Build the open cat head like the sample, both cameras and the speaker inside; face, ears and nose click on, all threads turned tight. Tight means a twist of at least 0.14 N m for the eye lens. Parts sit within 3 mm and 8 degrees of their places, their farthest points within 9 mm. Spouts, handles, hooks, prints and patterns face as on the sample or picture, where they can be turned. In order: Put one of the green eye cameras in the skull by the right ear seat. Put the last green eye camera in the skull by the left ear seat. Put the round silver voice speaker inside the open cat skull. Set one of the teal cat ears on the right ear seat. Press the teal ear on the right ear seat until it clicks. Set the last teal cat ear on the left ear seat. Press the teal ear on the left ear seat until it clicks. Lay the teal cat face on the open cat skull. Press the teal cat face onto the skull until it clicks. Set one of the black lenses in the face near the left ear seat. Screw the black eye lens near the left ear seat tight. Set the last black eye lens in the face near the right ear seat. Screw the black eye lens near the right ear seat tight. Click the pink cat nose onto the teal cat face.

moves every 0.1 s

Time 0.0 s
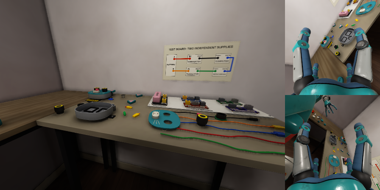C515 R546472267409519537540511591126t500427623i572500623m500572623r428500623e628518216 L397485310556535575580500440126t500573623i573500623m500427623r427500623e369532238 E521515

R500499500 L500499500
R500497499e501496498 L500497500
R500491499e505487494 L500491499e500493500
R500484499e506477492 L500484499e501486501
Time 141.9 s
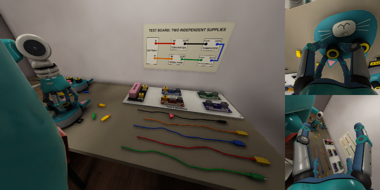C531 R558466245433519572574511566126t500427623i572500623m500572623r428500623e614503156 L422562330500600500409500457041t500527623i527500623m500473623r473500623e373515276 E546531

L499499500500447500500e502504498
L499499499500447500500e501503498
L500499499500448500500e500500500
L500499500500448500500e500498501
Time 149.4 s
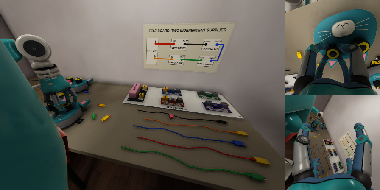C531 R558467245433519572574511566126t500427623i572500623m500572623r428500623e613503156 L422562330500600500403500476032t500523623i522500624m500478624r476500623e371512277 E546531

L499500500500546500500t500486494i482500491m500519491r519500492e492483507
L499499500500551500500t500486494i481500491m500519491r519500492
L500498500500552500500t500486494i480500490m500521490r520500491e492479509
L500498500500553499500t500484492i478500488m500524487r524500488
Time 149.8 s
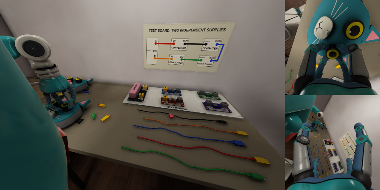C531 R558466245433519572574511566126t500427623i572500623m500572623r428500623e613503156 L422562330499600500407499537030t500522623i521500623m500478623r478500623e368503281 E546531

L500499500500554500500i477500488m500525487
L501499500501556500500
L501498499500556500500m500526486r524500487
L501498500500556499500e498477512
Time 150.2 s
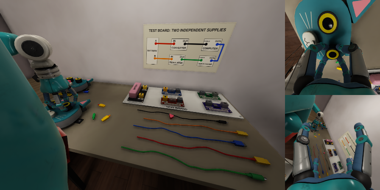C531 R558466245433519572574511566126t500427623i572500623m500572623r428500623e614503155 L421562330499600500466500594030t500521622i521500622m500478623r477500623e366493286 E546531

L501499499500555500500e499482510
L501499499500548500500e500490507
L501498498500537500500
L501498499500523499500
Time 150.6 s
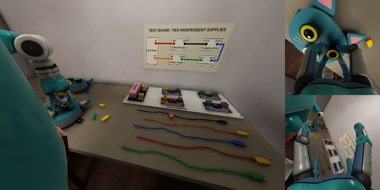C531 R558466245433519572574511566126t500427623i572500623m500572623r428500623e614503156 L421562330499600500516500599030t500521622i520500622m500477623r477500623e365488289 E546531

hold
hold
hold
Lt500490496i483499492m499521490r519499492
Lt500497499i494500498m500508498r507500498
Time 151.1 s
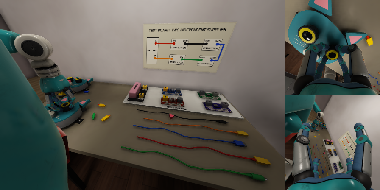C531 R558466245433519572574511566126t500427623i572500623m500572623r428500623e614503155 L422562331499600500522500598030t500520622i520500622m500476623r477500623e365487289 E546531

Lt500501500i501500500m500499500r499500500
Lt500502500i502500500m500499500r498500500
Lt500502500i502500500m500497500r496500500
Lt500502500m500497500
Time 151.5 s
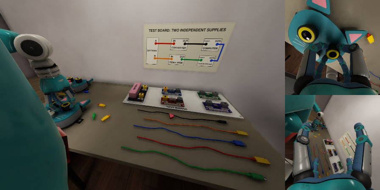C531 R558466245433519572574511566126t500427623i572500623m500572623r428500623e614503156 L422562330499600500526500597037t500524623i523500623m500474624r474500623e365486290 E546531

Lt500501499i502500500m500497500
Lr500500499
Lr501500500
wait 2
L500494500e500504497
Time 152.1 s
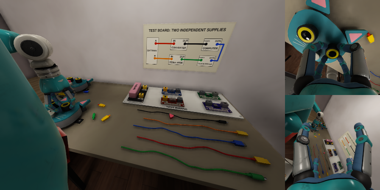C531 R558466245433519572574511566126t500427623i572500623m500572623r428500623e613503156 L422562330499600500526500596040t500525622i525500623m500471624r474500623e365486290 E546531

L500489500e499505494
L502484500i501500500e500508494
L506481502500499500500t500499501i498500500m500506499r504500500e502511499
L520485508500496500500t500500501i496500499m500506498r504500499e508513517
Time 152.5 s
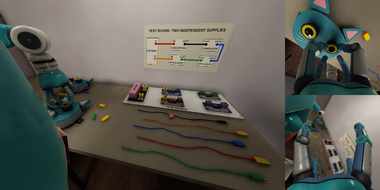C531 R558467245433519572574511566126t500427623i572500623m500572623r428500623e613503156 L423556330499600500526500597038t500524622i525500623m500472624r474500623e365490288 E546531

L537491513500493500500t500494498i487500495m500514495r512500496e517512539
L548496516500490500500t500499500i498500499m500502499r502500499e525499556
L553498517500489500500t500494498i492500497m500509497r509500497e531481565
L554498515501488500500t500502501i503500502m500498502r498500502e538477564
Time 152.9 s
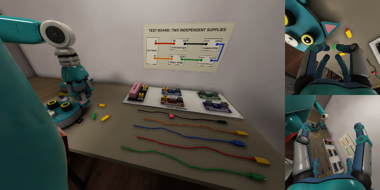C531 R558466245433519572574511566126t500427623i572500623m500572623r428500623e614503156 L442554337499600500513500599026t500521622i518500621m500481621r482500621e375489310 E546531

L553498513505488498500t500495499i493500498m500507498r507500498e537493549
L553498511509488496500t500503502i506500503m500495503r494500503e536519534
L557497509511487493500m500495502r494500502e537540524
L563497507512485490500e542550519
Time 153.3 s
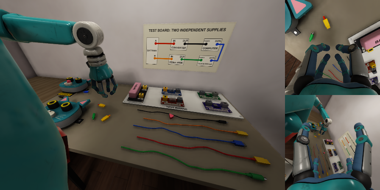C531 R558466245433519572574511566126t500427623i572500623m500572623r428500623e614503156 L465553342503599512494488599027t500521623i519500622m500480622r480500622e392495326 E546531

L564497504511484487500e544549513
L562498501510485485500e544545507
L559498497507485485500
L557498494502486486500
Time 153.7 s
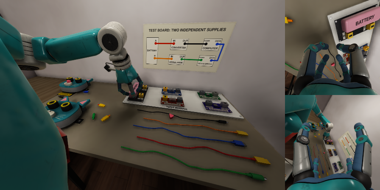C531 R558466245433519572574511566126t500427623i572500623m500572623r428500623e614503156 L492553343518594529468478592031t500523623i522500623m500478623r477500623e411514330 E546531

L556498491496486490500
L554499488490486495500
L552500484486485501500
L549502480483486506500e568506502
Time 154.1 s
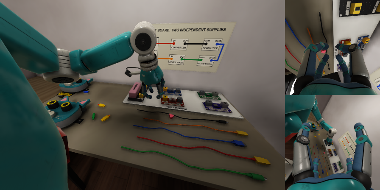C531 R558466245433519572574511566126t500427623i572500623m500572623r428500623e613503156 L516553339520596522447492584031t500523623i522500623m500478623r477500623e436524331 E546531

L542507479484488510500e561493505
L533513482487490512500e550485506
L521516488491493511500e535486505
L510516493494496507500e519493501
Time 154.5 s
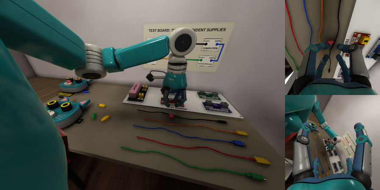C531 R558466245433519572574511566126t500427623i572500623m500572623r428500623e613503155 L530557331504600506435498576031t500523623i522500623m500478623r477500623e458520333 E546531

L502513497497498504500
L499510499
L499505500
L500501500
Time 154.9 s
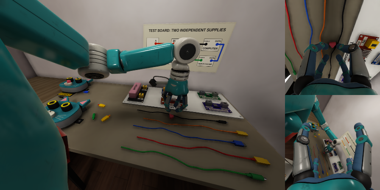C531 R558466245433519572574511566126t500427623i572500623m500572623r428500623e613503156 L531563330499600502433498574031t500523623i522500623m500478623r477500623e460520333 E546531

hold
hold
L499503499
L499508499500500499500
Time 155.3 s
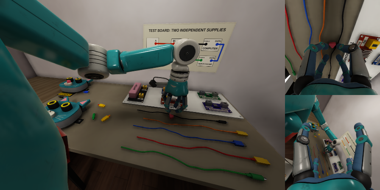C531 R558466245433519572574511566126t500427623i572500623m500572623r428500623e613503156 L531565330499600502433498574031t500523623i522500623m500478623r477500623e460520332 E546531

L500513500
L500517500
L500517500
L500514500
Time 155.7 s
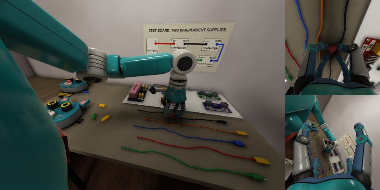C531 R558466245433519572574511566126t500427623i572500623m500572623r428500623e613503156 L531572331499600502433498575031t500523623i522500623m500478623r477500623e459523331 E546531

L499510500
L499506499
L500502499
hold
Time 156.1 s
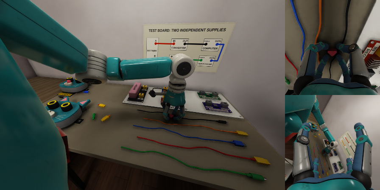C531 R558466245433519572574511566126t500427623i572500623m500572623r428500623e613503156 L531575331499600502433498575031t500523623i522500623m500478623r477500623e459524330 E546531

hold
Lt500496500i495500500m500504500r504500500
Lt500495500r505500500
Lt500495500i494500500m500505500r505500500
L499499500t500495500i494500500m500505500r505500500
